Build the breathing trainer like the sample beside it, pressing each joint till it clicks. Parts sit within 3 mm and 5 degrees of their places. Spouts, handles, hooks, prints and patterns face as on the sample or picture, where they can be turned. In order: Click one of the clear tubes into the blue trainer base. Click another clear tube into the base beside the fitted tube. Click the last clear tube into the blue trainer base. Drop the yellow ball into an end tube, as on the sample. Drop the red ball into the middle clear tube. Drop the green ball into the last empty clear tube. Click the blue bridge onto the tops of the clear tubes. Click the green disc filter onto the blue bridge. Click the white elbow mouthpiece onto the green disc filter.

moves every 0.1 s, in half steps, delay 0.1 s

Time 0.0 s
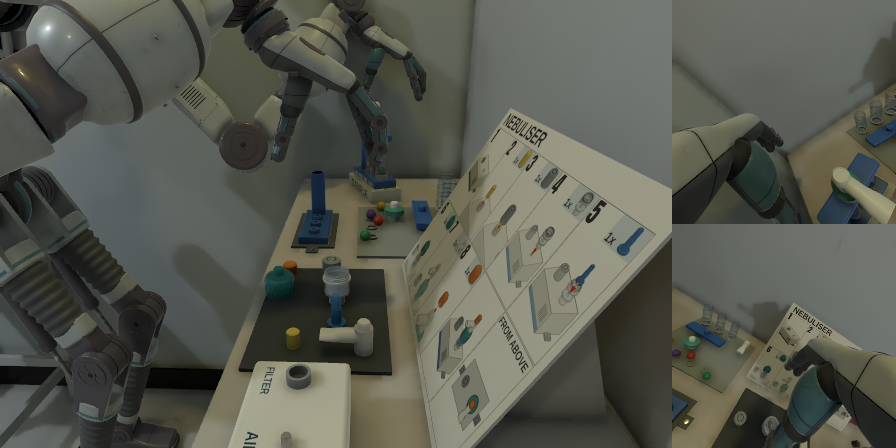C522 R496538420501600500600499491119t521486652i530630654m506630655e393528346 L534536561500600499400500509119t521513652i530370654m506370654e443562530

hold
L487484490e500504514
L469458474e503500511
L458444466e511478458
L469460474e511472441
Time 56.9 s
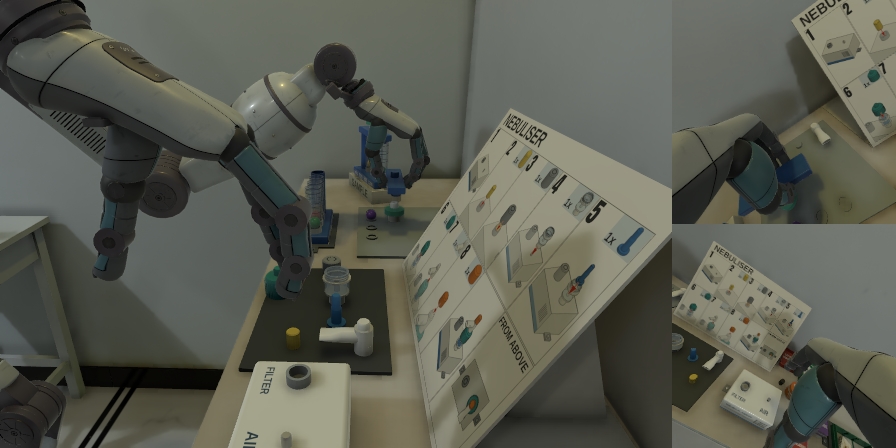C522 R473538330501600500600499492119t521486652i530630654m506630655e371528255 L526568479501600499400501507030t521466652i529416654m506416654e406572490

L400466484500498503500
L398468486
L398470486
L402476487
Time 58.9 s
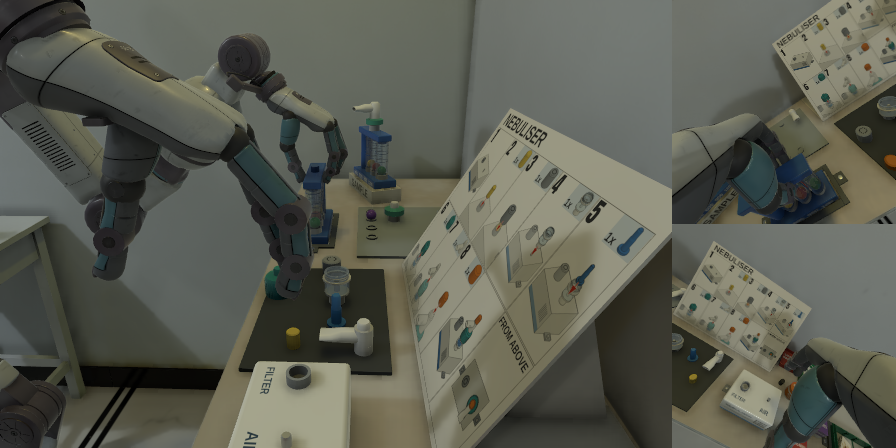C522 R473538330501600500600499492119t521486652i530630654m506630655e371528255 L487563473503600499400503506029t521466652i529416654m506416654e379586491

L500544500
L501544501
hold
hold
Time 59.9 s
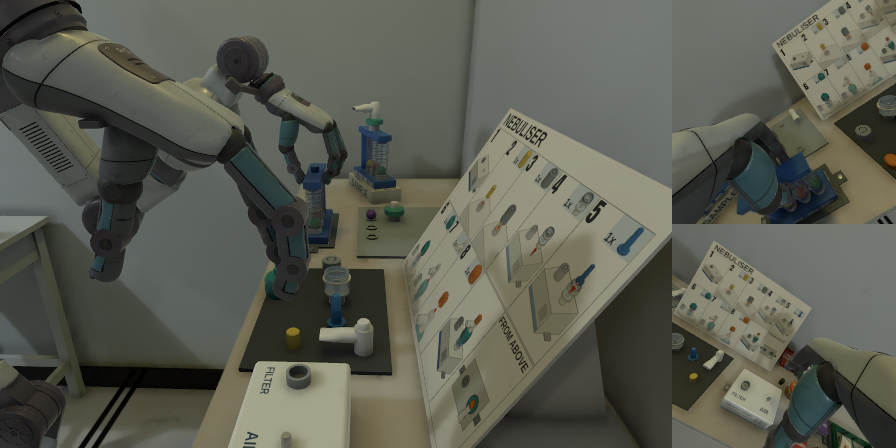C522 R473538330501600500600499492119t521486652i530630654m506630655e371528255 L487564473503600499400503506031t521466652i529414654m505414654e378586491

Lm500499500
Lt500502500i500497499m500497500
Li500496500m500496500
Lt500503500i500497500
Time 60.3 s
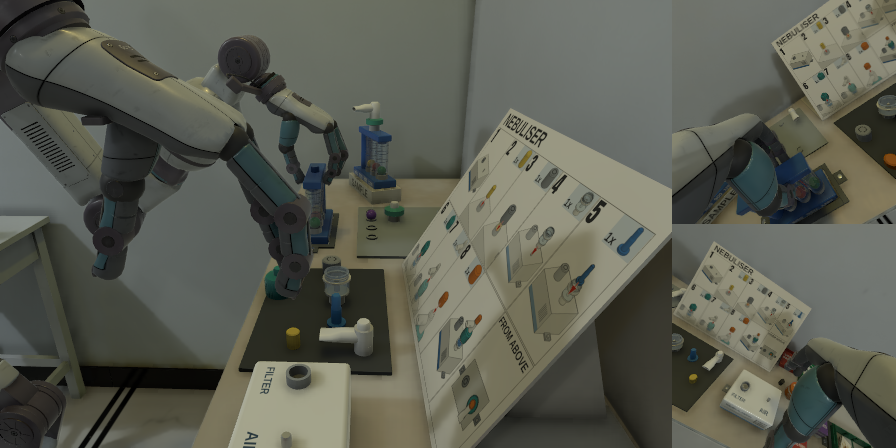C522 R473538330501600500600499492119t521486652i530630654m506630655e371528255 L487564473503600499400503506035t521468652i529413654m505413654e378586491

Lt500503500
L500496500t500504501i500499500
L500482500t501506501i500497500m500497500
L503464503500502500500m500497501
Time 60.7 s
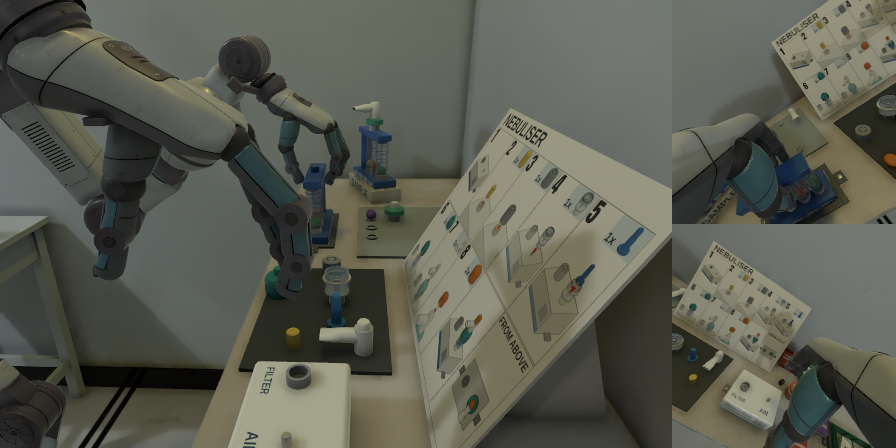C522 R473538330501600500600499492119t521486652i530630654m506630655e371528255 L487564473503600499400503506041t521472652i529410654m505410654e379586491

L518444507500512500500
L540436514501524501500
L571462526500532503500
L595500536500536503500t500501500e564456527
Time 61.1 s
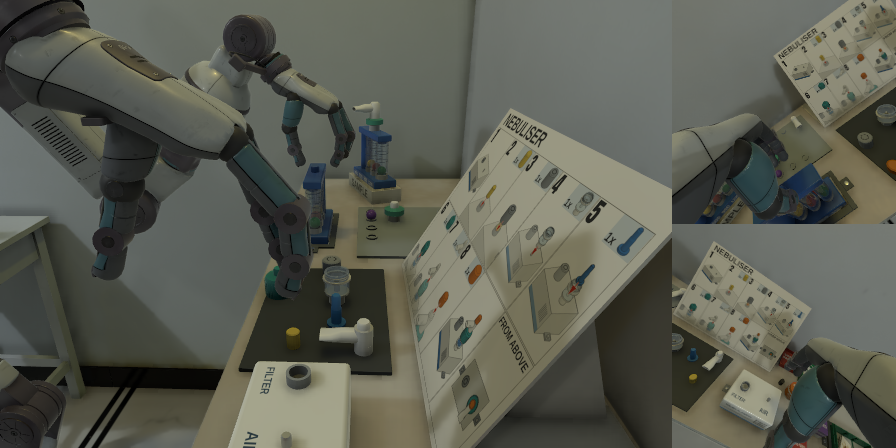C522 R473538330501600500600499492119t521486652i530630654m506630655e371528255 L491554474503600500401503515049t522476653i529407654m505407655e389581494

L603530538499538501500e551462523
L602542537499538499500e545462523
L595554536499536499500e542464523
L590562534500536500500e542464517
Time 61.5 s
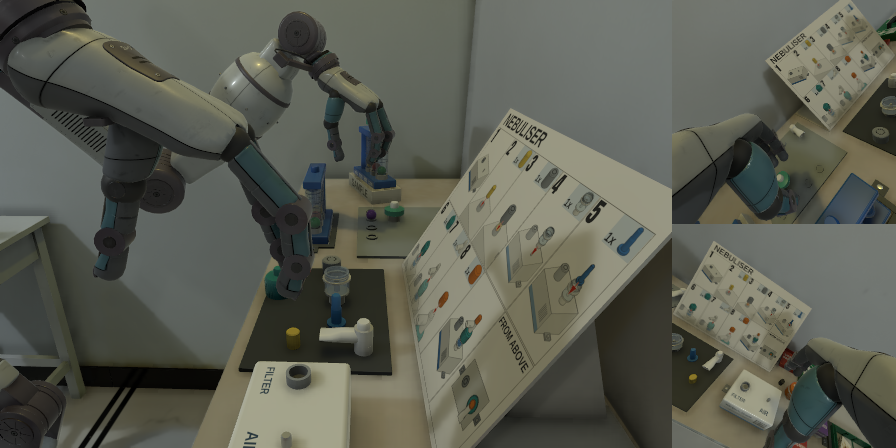C522 R473538330501600500600499492119t521486652i530630654m506630655e371528255 L511557482500600499409501540049t522477653i529407654m505407655e401572500

L578572527500534500500
L562576523499532499500
L537568514500524497500
L516550507500516497500
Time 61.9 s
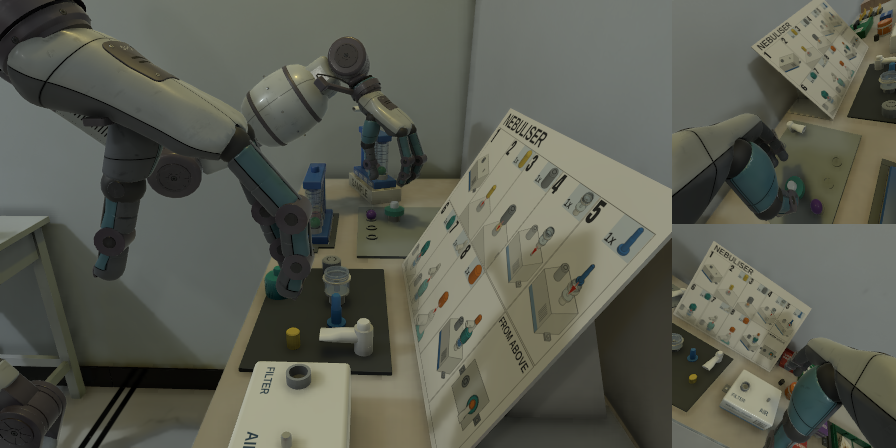C522 R473538330501600500600499492119t521486652i530630654m506630655e371528255 L527571487499600499421500562049t522477653i529407654m505407655e410564503

L503526500501508499500
hold
hold
hold
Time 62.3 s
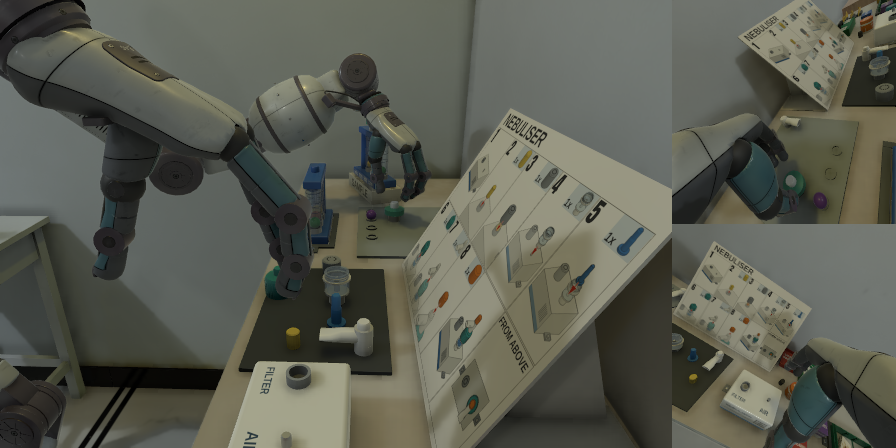C522 R473538330501600500600499492119t521486652i530630654m506630655e371528255 L529577488500600499426500568049t522477653i529407654m505407655e410564504

hold
hold
L500512500
L500522500500502500500
L500536500
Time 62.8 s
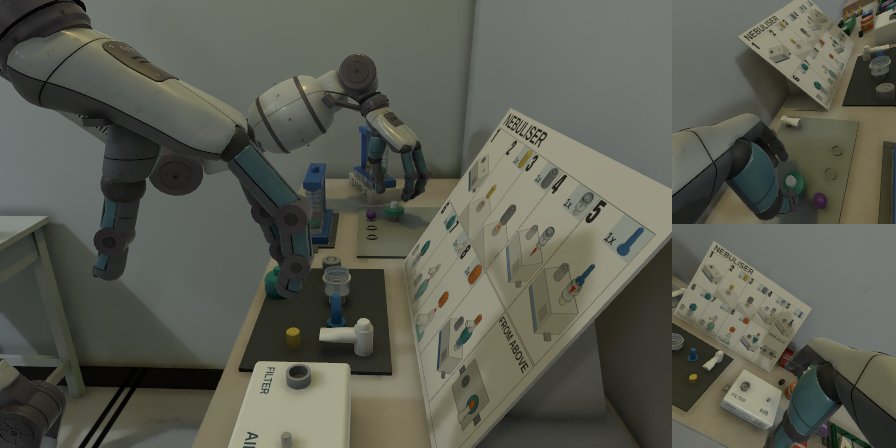C522 R473538330501600500600499492119t521486652i530630654m506630655e371528255 L529578488500600499426500568049t522477653i529407654m505407655e410564503

L500540500t500499500i500501500m501502499
L500538500m501501499
L500526500t500493499i500504499m500503499
L500512500t500498500i500502500m500502500
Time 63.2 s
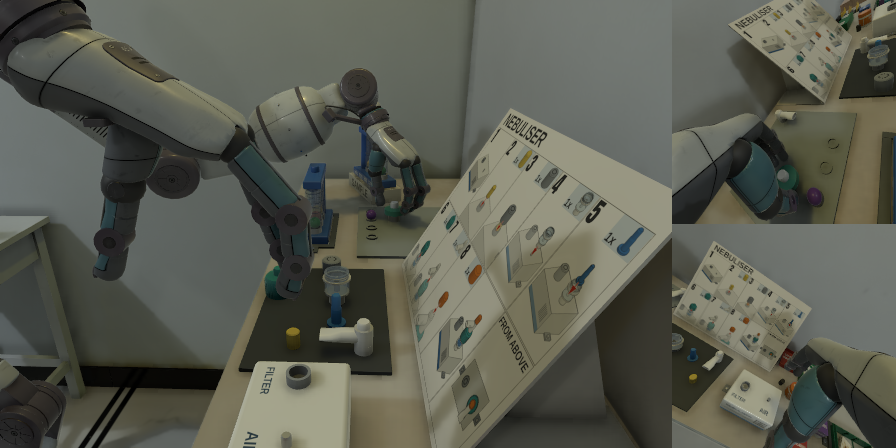C522 R473538330501600500600499492119t521486652i530630654m506630655e371528255 L529585488499600499427500568048t522476653i529407654m506408654e408566503

Lt500496500i500503500m500501500
Lt500502501i501499501m500500501
Lt500498501i501503501m500503501
Lt500497500i500504500m500504500
Lt500495500i500506500m500505500
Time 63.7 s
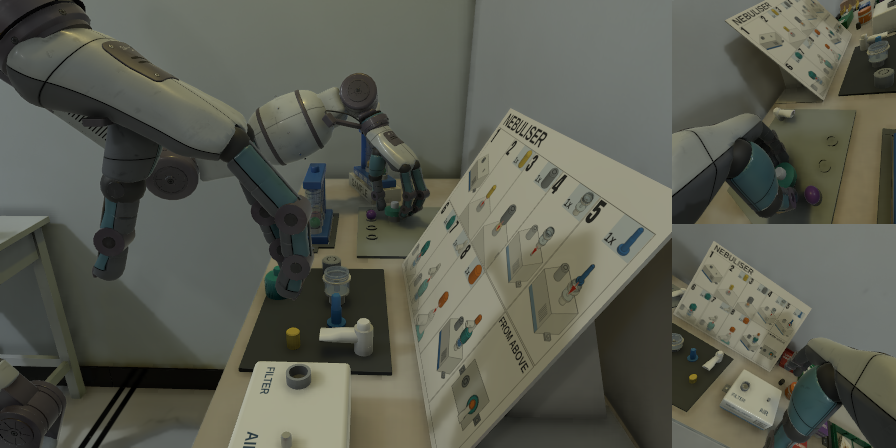C522 R473538330501600500600499492119t521486652i530630654m506630655e371528255 L529587488500600499427500568043t522473653i530410655m506410655e407566503

Lt500499500i500503500m500501500
Lt500490498i500507498m500503499
Lt501481496i500512497m500505498
L500492500t502474493i499516495m500508497
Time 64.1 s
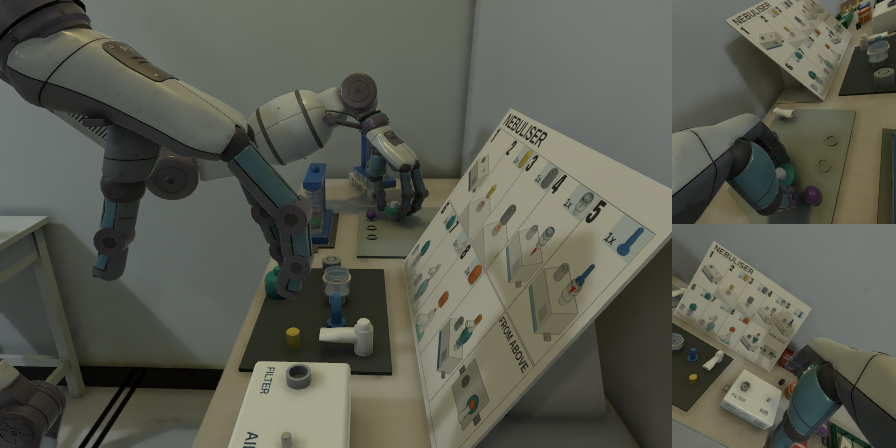C522 R473538330501600500600499492119t521486652i530630654m506630655e371528255 L529587488500600499427500568037t522471653i530414655m506413655e407566503

L500474500
L494448497500504500500t503475493i499517496m500509498
L483424494500510500500e516484507
L465414493500514500500
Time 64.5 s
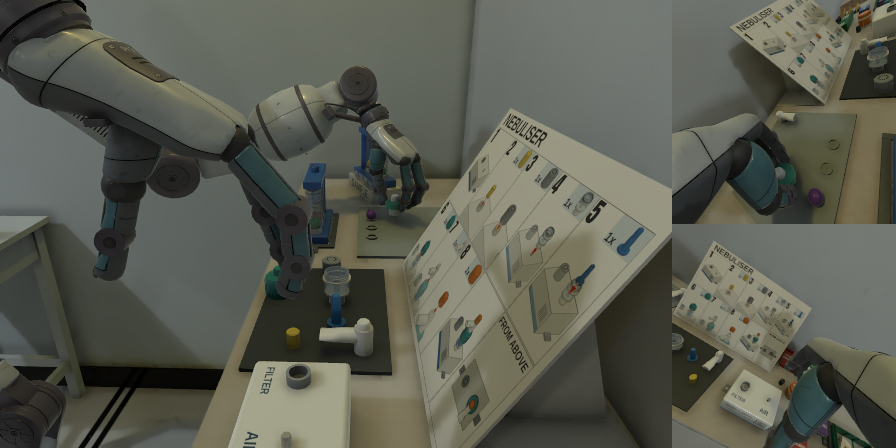C522 R473538330501600500600499492119t521486652i530630654m506630655e371528255 L529582488500600499428500569034t521469653i530415654m505414654e409565504

L445412490499516501500m501509497
L426420486499518501500
L417428484499518501500
L408440481499518501500e465496552
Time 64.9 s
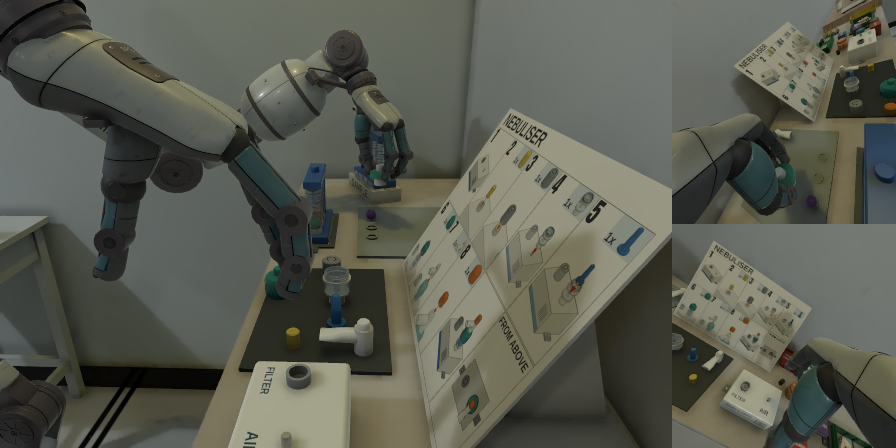C522 R473538330501600500600499492119t521486652i530630654m506630655e371528255 L518563486501600499436501577034t522469653i530415655m506414654e408563507

L405446481500518503500e452480590
L402454481500518503500e443464613
L405464481497516503500e440458610
L419482484497514503500e449474576
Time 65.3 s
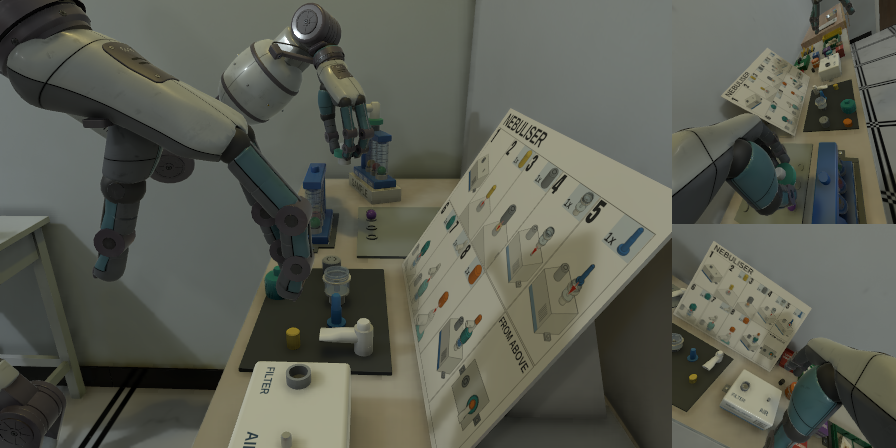C522 R473538330501600500600499492119t521486652i530630654m506630655e371528255 L499552482501600500446500584034t522469653i530415655m506414654e399560523

L446504489497510503500
L475516491
L493510496497502503500
hold
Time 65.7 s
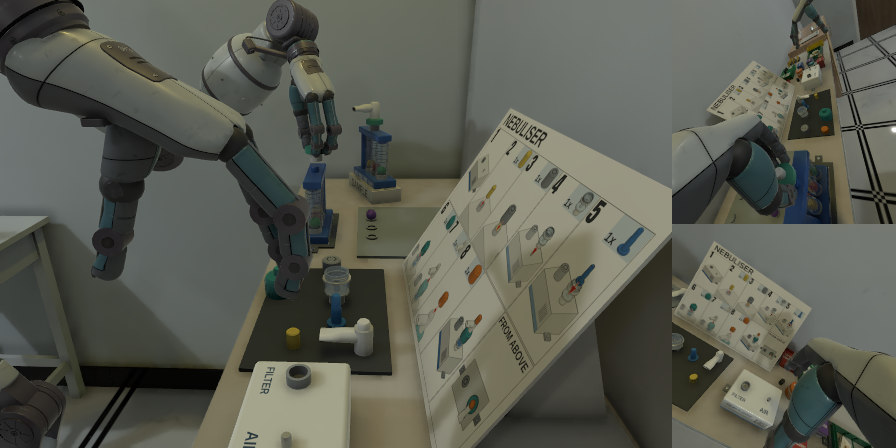C522 R473538330501600500600499492119t521486652i530630654m506630655e371528255 L487550479501600499452501588034t522469653i530415655m506414654e390558533

hold
hold
L499506501
L497512503499500499500
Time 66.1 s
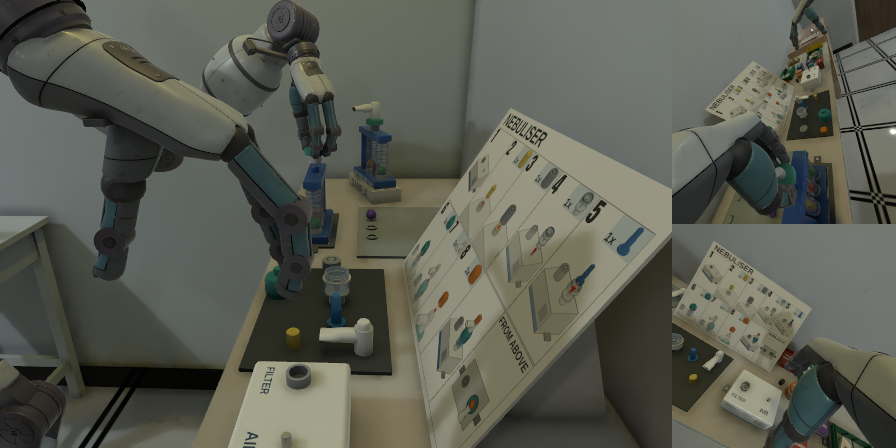C522 R473538330501600500600499492119t521486652i530630654m506630655e371528255 L487551479500600499452501588034t522469653i530415655m506414654e390558533

L497514503
L499512501
L500510500
L500514500
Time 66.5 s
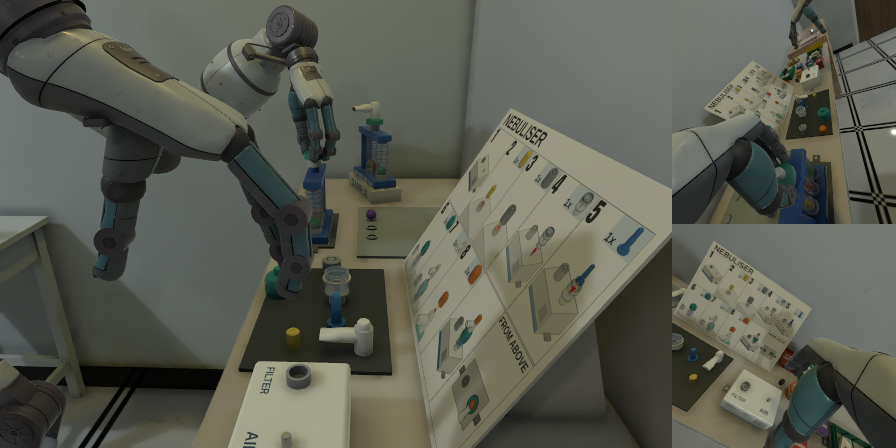C522 R473538330501600500600499492119t521486652i530630654m506630655e371528255 L486553480500600498452502588034t522469653i530415655m506414654e388559533

L500514500
L500516500
L500520500
L500526500
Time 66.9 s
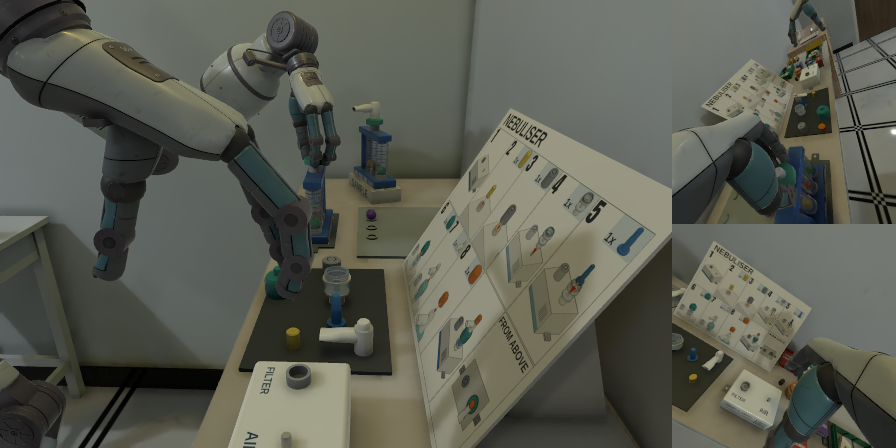C522 R473538330501600500600499492119t521486652i530630654m506630655e371528255 L486556480500600498452502588034t522469653i530415655m506414654e387560533

L500538500
L501548501
L501546501
hold
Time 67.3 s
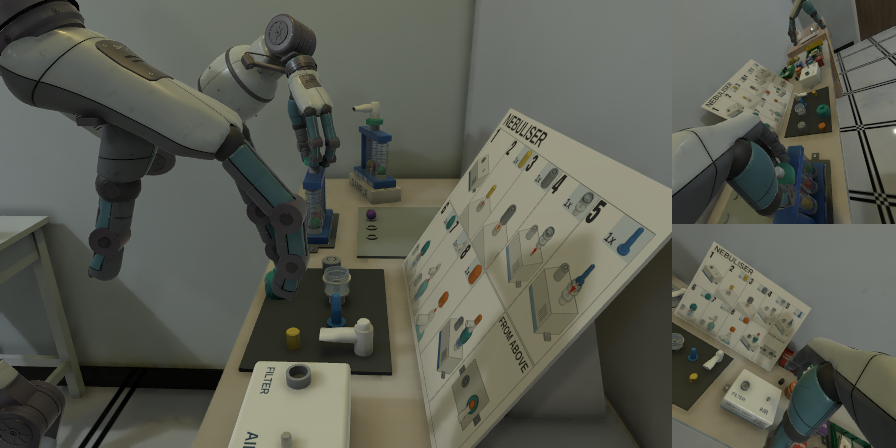C522 R472538329501600500600499492119t521486652i530630654m506630655e371528255 L486557480502600498452503588033t521469653i530416654m506414653e386560533

hold
hold
L501522501t502481496i500512497m500506499
L501506501t500494499i500504499m500502500
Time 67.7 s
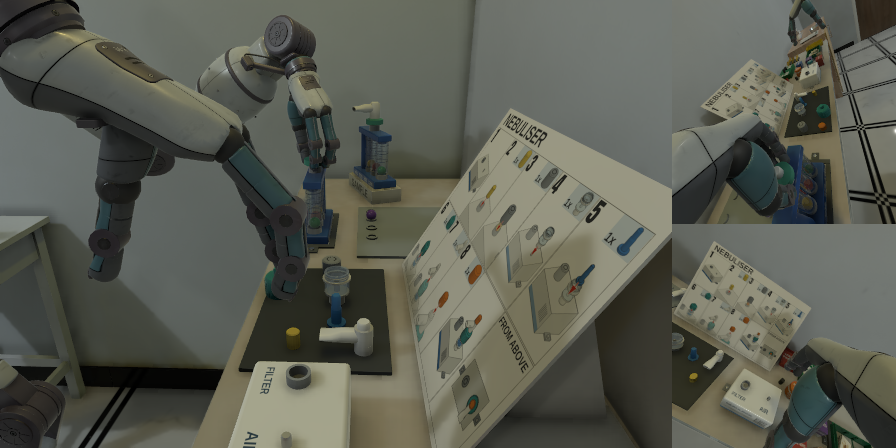C522 R472538329501600500600499492119t521486652i530630654m506630655e371528255 L486557479502600498452503588033t521469652i530416654m506414653e386561533

L504504501t500501500i499500500m500501500
Li500499500m501500500
Lm500499500
L499506501t499500500i500499500
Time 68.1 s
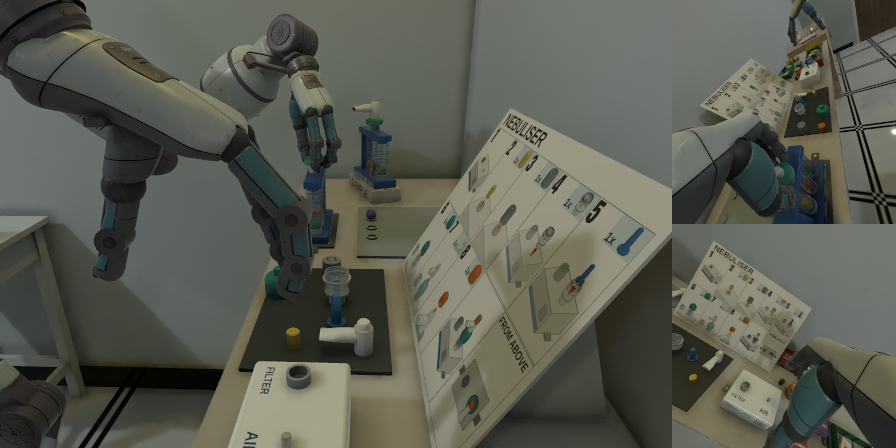C522 R473538330501600500600499492119t521486652i530630654m506630655e371528255 L487557479501600498452502588037t522471653i530414655m506413654e387560533

Lt500502500i500497500m500497500
Lt500504500i499497500m500496500
Li500497500
Lt500502500m500499500
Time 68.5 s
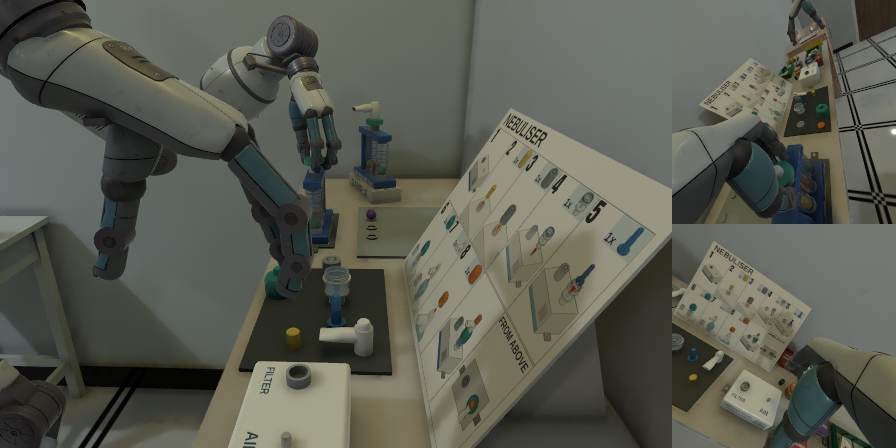C522 R473538330501600500600499492119t521486652i530630654m506630655e371528255 L487558480500600498452502588043t522473653i530411655m505409654e386560533

Li500498500
L500498500t500502501i500497500m500499501
L500484500t500503501i500497500m500498501
L503468500e517490497
L513448496500502500500e538480493
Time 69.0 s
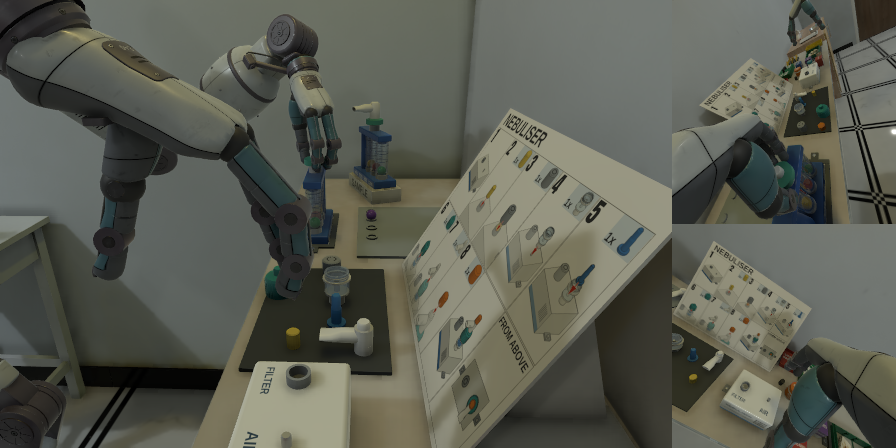C522 R473538330501600500600499492119t521486652i530630654m506630655e371528255 L486556480500600498452502588048t521476653i530407655m505408654e387560533

L530440487500506500500e559472489
L558458476501508501500e575468476
L583490465501510501500t500497500i500502500m500502500e582472461
L596514461500512500500t500493500i500505500m500505500e578476451
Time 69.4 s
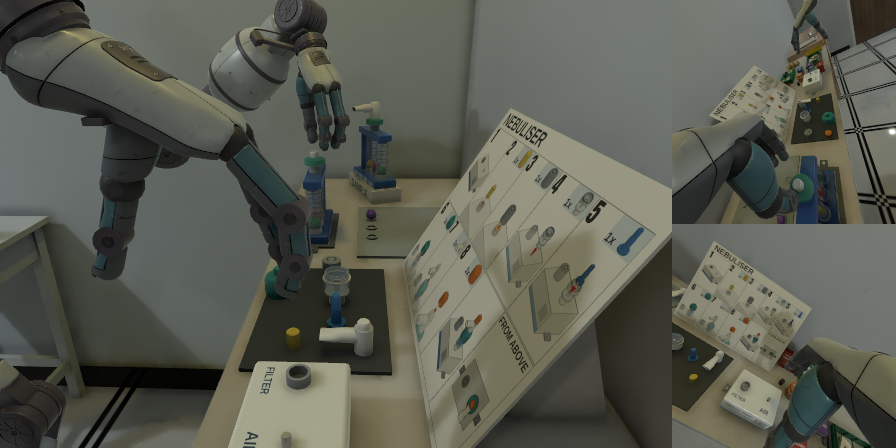C522 R473538330501600500600499492119t521486652i530630654m506630655e371528255 L493546477500600498455502589050t521477654i530407655m505407655e398555531

L596526461500512500500i500505500e572482448
L593530463501512499500t500494500i500505500m500505500
L591536463501512499500i500505500m500505500
L591538463500510497500t500495498i500504499m500502499
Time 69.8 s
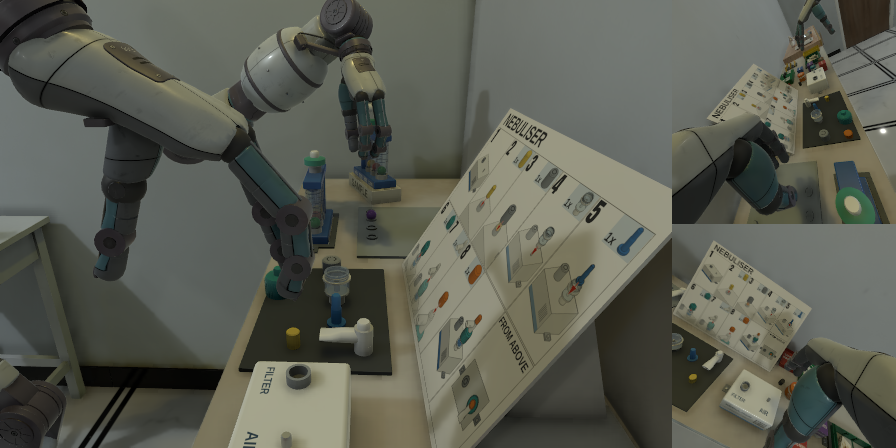C522 R473538330501600500600499492119t521486652i530630654m506630655e371528255 L512550469499600498463501593038t522470654i530412655m505412655e414550520

L591542463500510497500t500499500i500501500m500501500
L589544462500510497500t500498500i500501500m500501500
L589546462501512499500t500494499i500504500m500503500
L588550463501512499500t500501500i500501500m500501500
